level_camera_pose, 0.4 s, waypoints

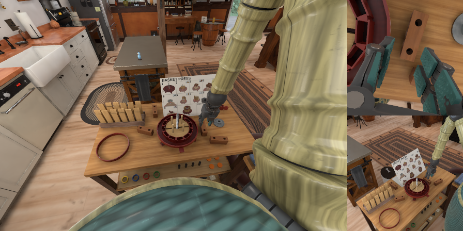R 192 569 493, -1 98 20, 100 0 4, 42. Base. Camera 704, 0 72 69, 100 0 0
R548642373499598520600500504042 B500500500

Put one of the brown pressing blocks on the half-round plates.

R551654373499598521600500504042
